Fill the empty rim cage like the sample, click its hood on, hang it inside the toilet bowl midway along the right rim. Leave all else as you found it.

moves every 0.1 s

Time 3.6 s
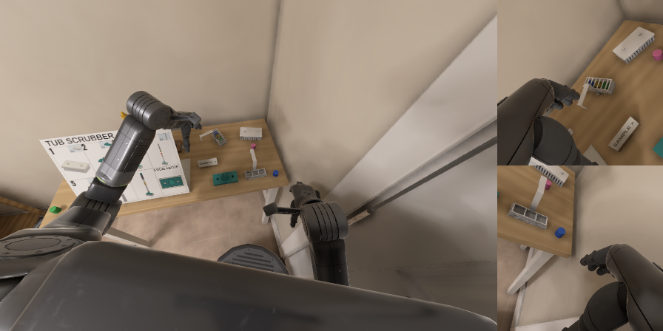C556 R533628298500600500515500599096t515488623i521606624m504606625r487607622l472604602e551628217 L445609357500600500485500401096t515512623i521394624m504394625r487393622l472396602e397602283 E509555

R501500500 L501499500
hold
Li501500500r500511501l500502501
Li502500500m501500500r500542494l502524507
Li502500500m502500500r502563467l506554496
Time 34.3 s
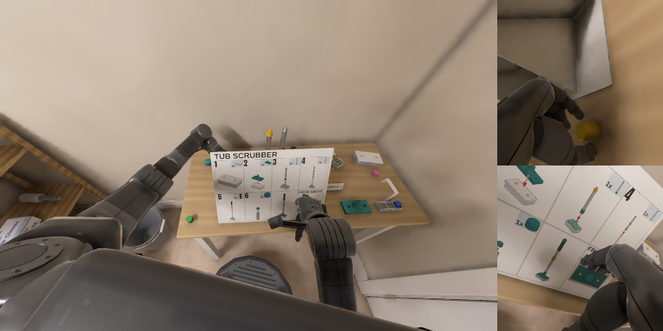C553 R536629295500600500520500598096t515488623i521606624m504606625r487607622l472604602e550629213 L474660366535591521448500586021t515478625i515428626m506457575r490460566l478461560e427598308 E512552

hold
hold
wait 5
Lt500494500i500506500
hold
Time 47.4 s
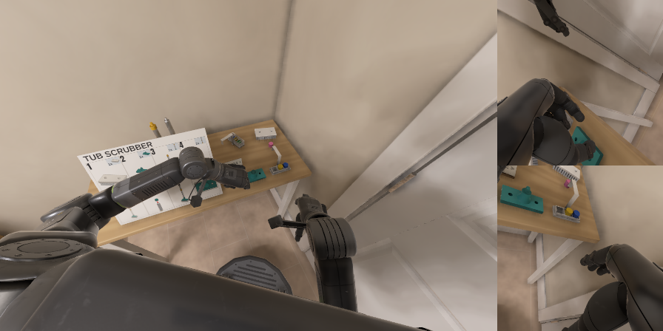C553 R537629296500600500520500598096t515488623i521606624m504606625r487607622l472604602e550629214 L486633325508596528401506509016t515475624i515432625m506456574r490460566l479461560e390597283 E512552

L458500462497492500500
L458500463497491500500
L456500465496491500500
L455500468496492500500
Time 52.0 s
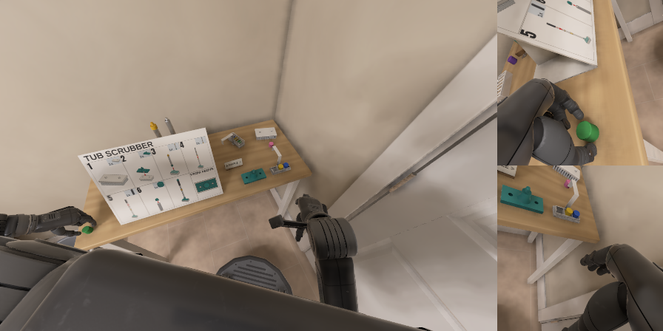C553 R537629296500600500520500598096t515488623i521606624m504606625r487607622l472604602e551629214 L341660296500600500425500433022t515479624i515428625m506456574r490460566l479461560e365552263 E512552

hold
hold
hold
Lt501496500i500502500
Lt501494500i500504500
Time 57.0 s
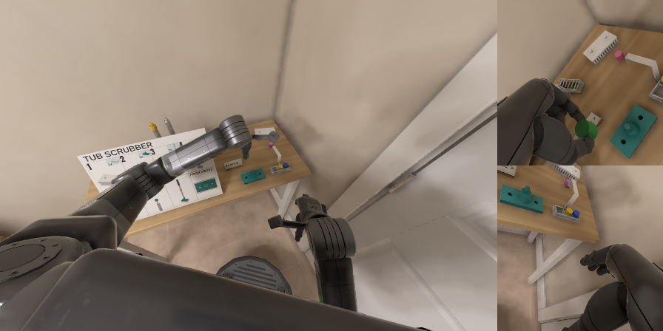C553 R536629295500600500520500598096t515488623i521606624m504606625r487607622l472604602e550629213 L496618357500600499495499400010t515469624i515435625m506455562r490458556l478458551e421596308 E512552

L553503520501493500500
L553507519501493500500
L550514518501493500500
L547523517500494500500
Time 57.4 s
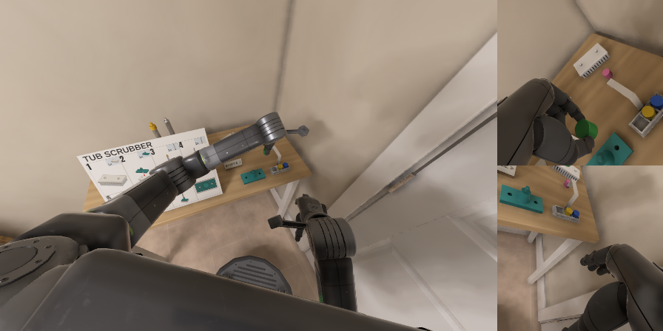C553 R536629295500600500520500598096t515488623i521606624m504606625r487607622l472604602e549629214 L516622365499600500505500400010t515469624i515435625m506455562r490458556l478458551e444594313 E512552

L539534515500493500500
L531543512501493499500e536503492
L520548508501494499500e526506490
L511549505501494499500e519509489
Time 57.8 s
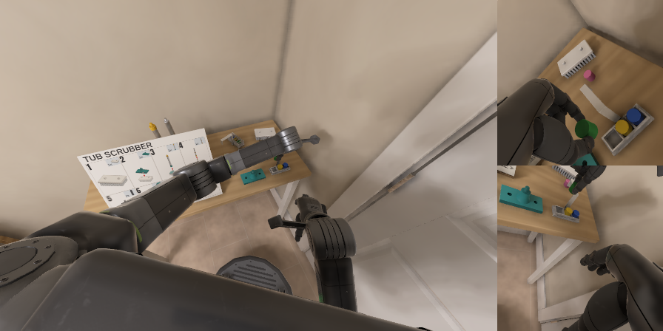C553 R536629295500600500520500598096t515488623i521606624m504606625r487607622l472604602e549629213 L528639369499600500514500401010t515469624i515435625m506455562r490458556l478458551e459595311 E512552

L504545502501495500500
L501535501501496499500e508506493
L500521500e503502498
hold
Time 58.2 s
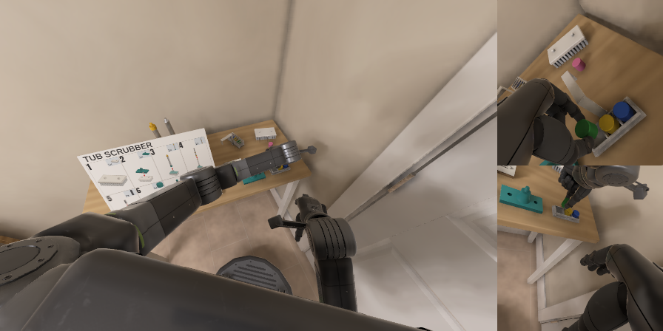C553 R536629295500600500520500598096t515488623i521606624m504606625r487607622l472604602e549629213 L529651370500600500519500402010t515469624i515435625m506455562r490458556l478458551e463597308 E512552

L499500500500500500500
hold
L499499500
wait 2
L499500499
hold
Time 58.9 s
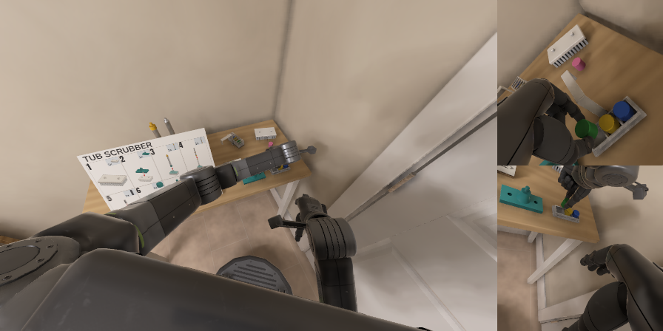C553 R536629295500600500520500598096t515488623i521606624m504606625r487607622l472604602e549629214 L529651370500600500519500402010t515469624i515435625m506455562r490458556l478458551e463597308 E512552

L499500499
hold
hold
L498506499
L497512498
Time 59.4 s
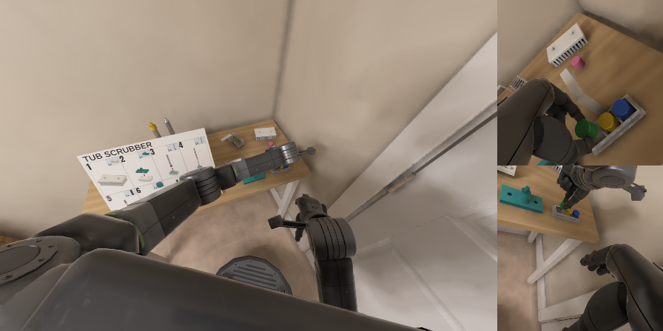C553 R536629295500600500520500598096t515488623i521606624m504606625r487607622l472604602e549629214 L528653369500600500519500402010t515469624i515435625m506455562r490458556l478458551e463598308 E512552

L497515498
L499513499
L500510499
L500506500e500498502
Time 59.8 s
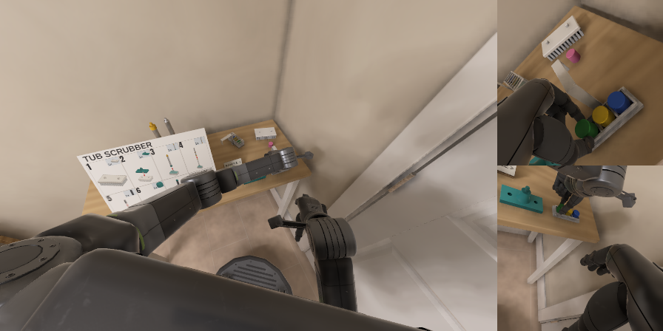C553 R536629295500600500520500598096t515488623i521606624m504606625r487607622l472604602e549629214 L528658369500600500519500402010t515469624i515435625m506455562r490458556l478458551e463599306 E512552

Le499497503
hold
hold
Lt500491497i501508498
Lt500497499i500503499
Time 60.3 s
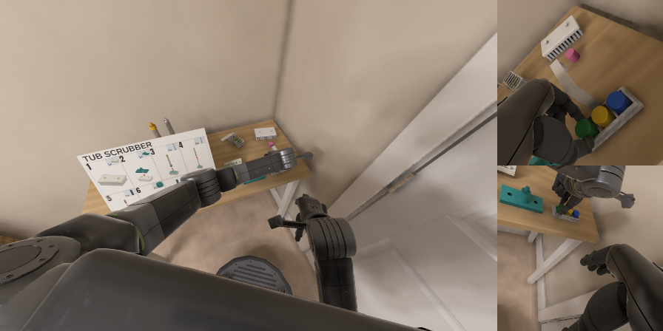C553 R536629295500600500520500598096t515488623i521606624m504606625r487607622l472604602e549629214 L528658369500600500519500402010t515469624i515434625m506455562r490458556l478458551e463598307 E512552

Lt500501500i500499500
Lt500501500i500499500
Lt500502500i500498500
Lt500502500i500498500
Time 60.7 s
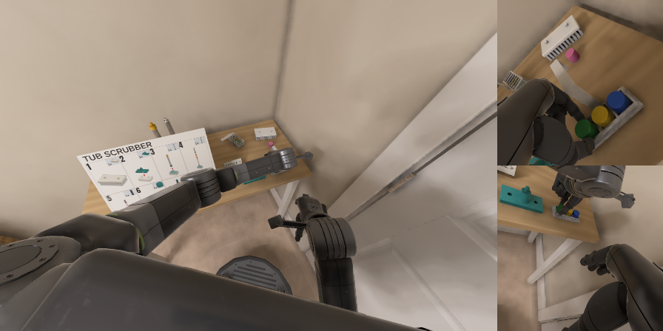C553 R536629295500600500520500598096t515488623i521606624m504606625r487607622l472604602e549629214 L528658369500600500519500402013t515472624i515432625m506455562r490458556l478458551e463598307 E512552

Lt500503500i500497500
Lt500504500i500499500m500501504r500501502l500501502
Lm500501506r500502506l500501503
Lm500500506
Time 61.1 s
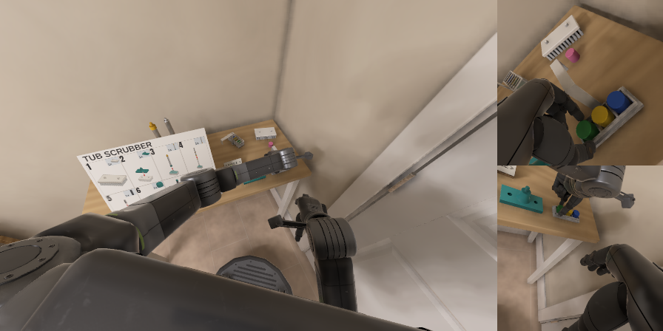C553 R536629295500600500520500598096t515488623i521606624m504606625r487607622l472604602e549629214 L528658369500600500519500402018t515476624i515430625m506456567r490460560l478459554e463598307 E512552

L499497499m500499504l501503503
L497483499500502500500m500499503r500500502l501502503
L494467498500504500500m500500502r500500502l501501503
L484455496500508500500m500500502r500500502
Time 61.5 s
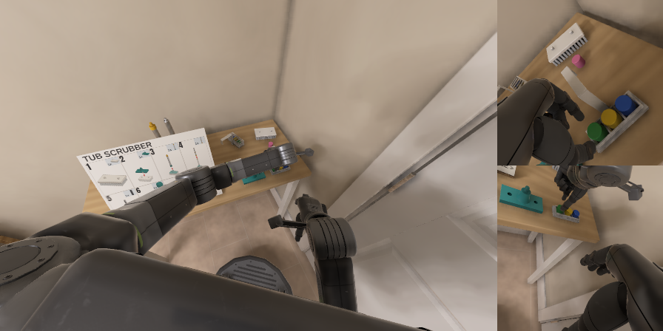C553 R536629295500600500520500598096t515488623i521606624m504606625r487607622l472604602e549629214 L526650368500600500515500401018t515476624i515430625m506455571r490460564l479462557e460598308 E512552

L474452492499511500500m500500502r500500502l500500502e456493513
L466451491499513500500m500500502r500500502e448490512
L464452490500514500500e449488510
L463453489500514500500m500500501l500499501e450487507
